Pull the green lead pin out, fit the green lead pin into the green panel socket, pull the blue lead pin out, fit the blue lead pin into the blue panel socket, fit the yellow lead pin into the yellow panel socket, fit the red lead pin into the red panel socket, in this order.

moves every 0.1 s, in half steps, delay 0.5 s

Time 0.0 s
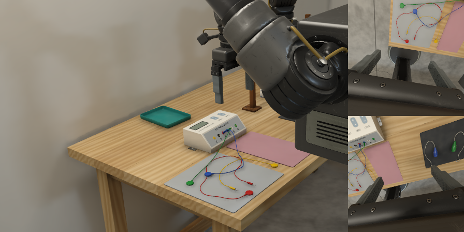C522 R583613640500600500573500569110e641527628 L532604543500600500573500569110e498501499

hold
R500496500 L500496500
R500486500e500486500 L500486500e500486500
R500470500e500470500 L500470500e500470500
R500456498e500458500 L500456498e500458498
R502448498e502454498 L502448498e501452494
R500450498e502454498 L500450498e501454496
R500456500e500456500 L500456500e500458500
R500460500e500458500 L500460500e498458502
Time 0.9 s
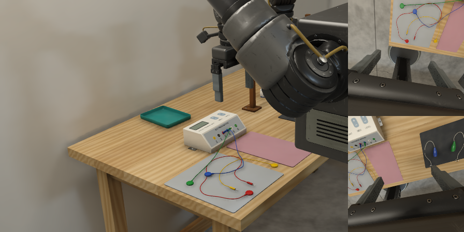C522 R583611640500600500573500569110e641526628 L531602543500600500573500569110e498500499

R500456500e500456500 L500456502e500456500
R500456500e500458500 L500456500e500456500
R500458500e500458500 L500458498e500458500
R500458500e500458500 L500460498e500458500
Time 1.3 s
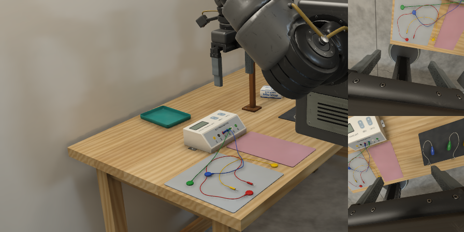C522 R583601640500600500573500569110e641517627 L531591543500600500573500569110e498491498

R500456498e500458500 L500458500e500458500
R500458500e500458500 L500458500e500458502
R500464500e500460502 L500462500e499460504
R500474500e498466502 L500474500e497468508
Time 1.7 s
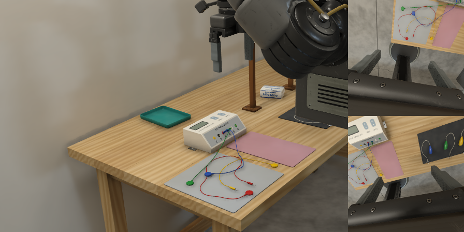C522 R583591640500600500573500569110e641506627 L531581543500600500573500569110e498480498

R500486500 L500488500e499482506
R500496500
hold
hold
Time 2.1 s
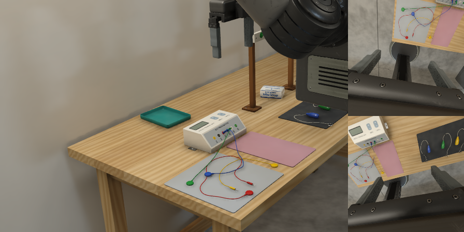C522 R583583640500600500573500569110e641499627 L531574543500600500573500569110e498473498

hold
hold
B500500503
B501500512
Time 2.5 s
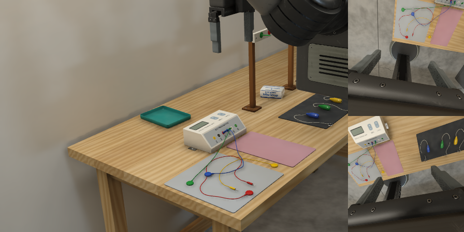C522 R583581640500600500573500569110e641495628 L531571543500600500573500569110e498469500

B503500527
R496500499 B504500541
R492500497 L494500497 B505500553
B506500562
R496498497 L497500494 B507500570
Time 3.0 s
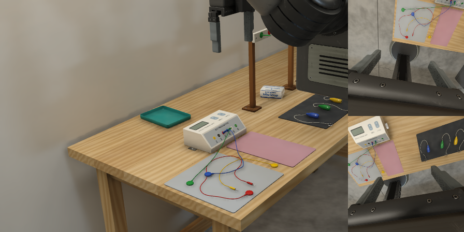C522 R582581640500600500573500569110e640495628 L531571543500600500573500569110e498469499

B507500573
B507500573
B507500569
B507500564
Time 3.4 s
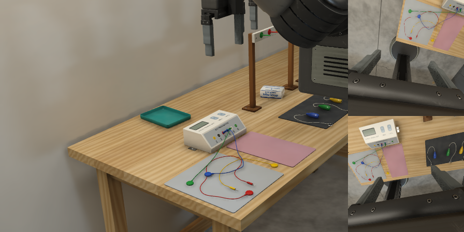C522 R564581638500600500565500576110e623495632 L524571535500600500564500576110e496469488

B506500555
B504500543
R504498501 L502498502 B503500530
R506498503 L504498503 B502500514
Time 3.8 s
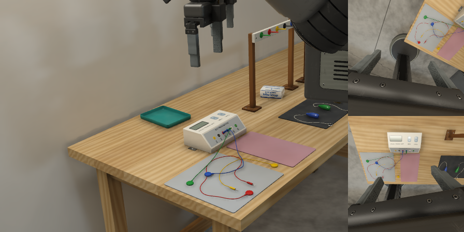C522 R529581626500600500547500588110e588495633 L513571517500600500547500588110e495469465

R507500505 L505498505
hold
hold
hold
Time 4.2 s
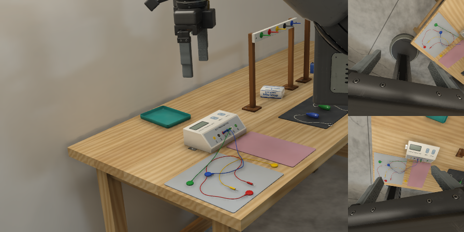C522 R504581612500600500531500595110e562495629 L506571502500600500531500595110e498469448

hold
hold
hold
hold
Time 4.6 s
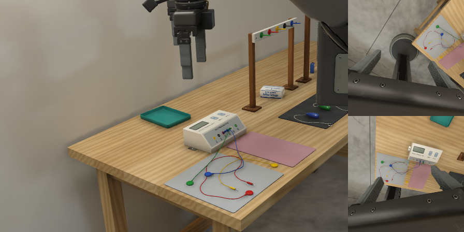C522 R502581610500600500529500596110e558495629 L506571500500600500529500596110e499469446

R508510501496506501460
R514520502492514499460
R527538503486526500460
R535552504480536501460
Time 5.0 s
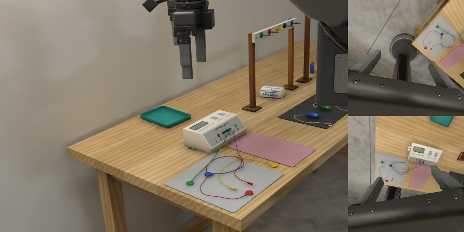C522 R502581610500600500529500596110e558495629 L506571500500600500529500596110e499469446

R543564507478542503460
R545566506476544505474
R545566506475544507500e583580552
R543564507475544509500
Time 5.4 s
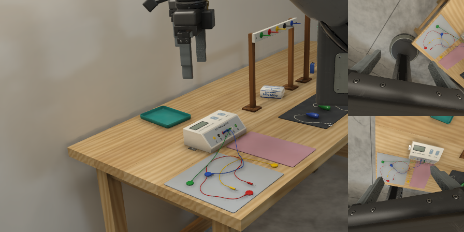C522 R503583611500600497533502594100e559497630 L506571501500600500529500596110e499469446

R543564507477546509500
R539562505479542511500e592574527
R526548501483530510500e575578517
R518530502491520507500e558572509 Le502500498
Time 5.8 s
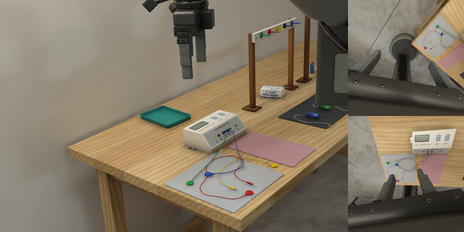C522 R511595612496598483558516580045e571509641 L506571501500600500529500596110e499469446

R512520500495514505500e543566505 Le502502498
R510516503495514505500e538562501
R510516503495512505500e538558497
R510516503495512505500e538554495
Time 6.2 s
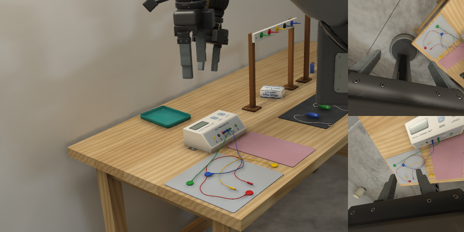C522 R520609613482594470578532554045e589525648 L506571501500600500529500596110e498469446

R511518505495512505500e537550493
R512520502495514505500e537554491
R513520504495514507500e541552489
R512522502495514507500e543550487
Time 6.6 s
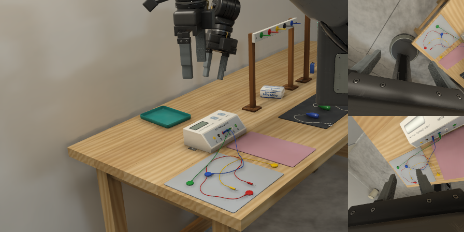C522 R523614614474591467583538541045e599539650 L506571501500600500529500596110e499469446

R513520504495516507500e540546485
R512520502495516507500e540538485
R513522504495516507500e543528487
R517530506493520509500e552526483
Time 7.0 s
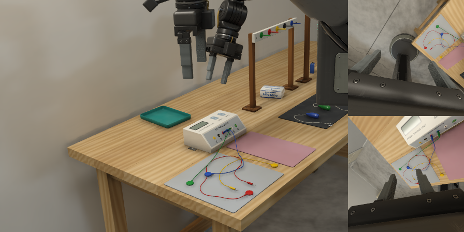C522 R525618615468589467585542532045e607550649 L506571501500600500529500596110e499469446

R521536507491526511500e566516482
R525540507492528513500e573522475
R529548508492534517500e587552453
R536558512491540521500e602578429
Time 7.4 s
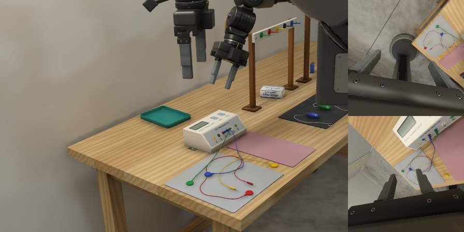C522 R528622615461586467586547521045e615559646 L506571501500600500529500596110e498469446

R542564517491546523500e609586408
R545564521493546523500e601586392
R543564519497546523500e588584382
R540562517499544522500
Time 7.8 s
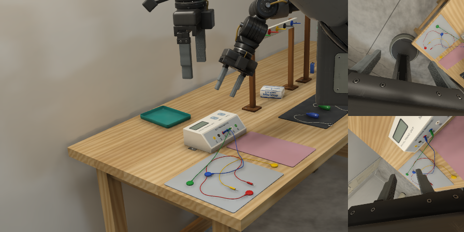C522 R532630617447580471583556501045e632567639 L506571501500600500529500596110e499469446

R534554514501538520500
R528544511500530518500
R519532508500522512500
R513520504501514508500
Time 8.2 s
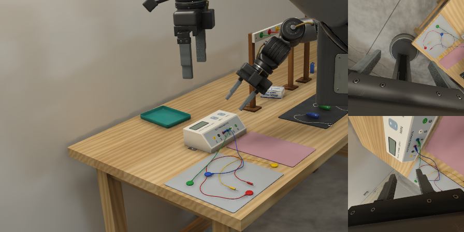C522 R540641621430570483571566476045e648580625 L506571501500600500529500596110e499469446

R506510501501508504500
hold
hold
hold
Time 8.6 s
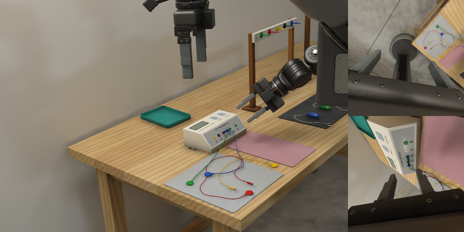C522 R547652624419559503552575459045e660593603 L506571500500600500529500596110e499469446

hold
hold
R498498498
hold
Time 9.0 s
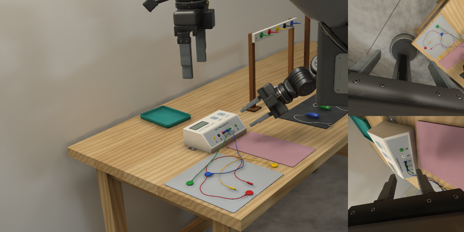C522 R549655625417556509547576455045e662596596 L506571501500600500529500596110e499469446

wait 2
R496502501500500500470
R494504501
R490506501
R488510500
R484512500
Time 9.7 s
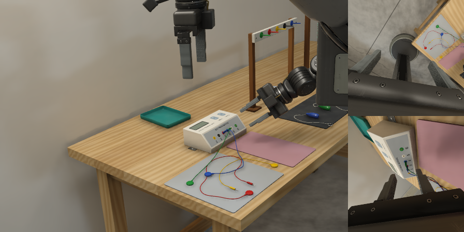C522 R549655625417556509547576455045e662596596 L506571501500600500529500596110e499469446

R480514503
R478514503
R476516503
R476516501
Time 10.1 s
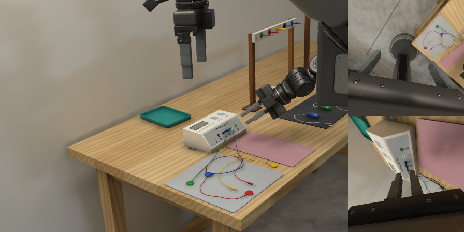C522 R547656625417556509547576455015e660598597 L506571501500600500529500596110e499469446

R476516503
R476516501
R476516501
R478514503
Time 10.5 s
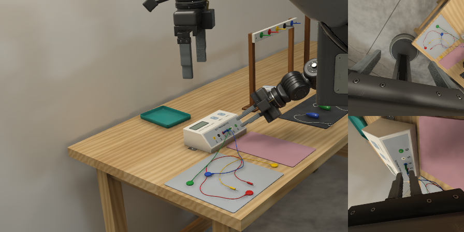C522 R543659625417556509547576455015e657600597 L506571501500600500529500596110e499469446

R482512502
R488508502
R492506501
R496502501502500500500
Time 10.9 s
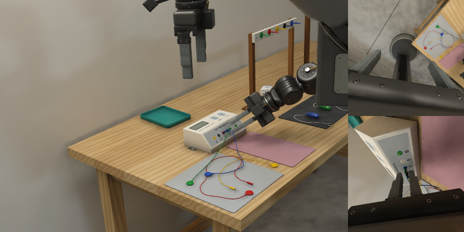C522 R537663626417556509547576455015e650605597 L506571501500600500529500596110e499469446

hold
hold
R502500500500500500485
hold
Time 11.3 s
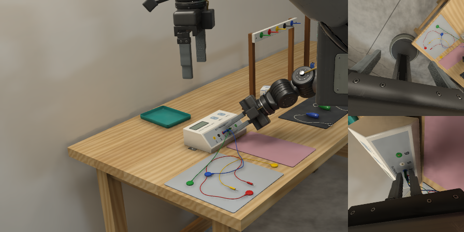C522 R534665626417556509547576455015e647607597 L506571501500600500529500596110e499469446

hold
R500500500
hold
hold
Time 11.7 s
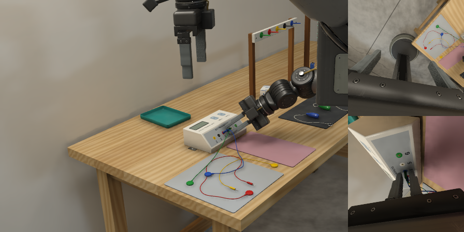C522 R534665626418556509547577456010e647607597 L506571501500600500529500596110e499469446

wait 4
R502498500
R504496498
R507492493
R511488491
R513484488
R513484488
R509490491
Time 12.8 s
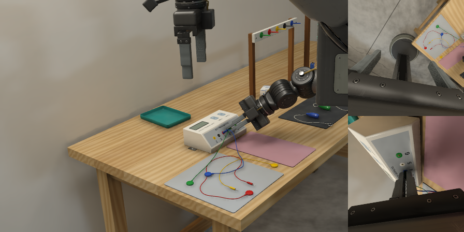C522 R534665626418556509547577456004e647607597 L506571501500600500529500596110e499469446

R503496496
R502500498
hold
hold
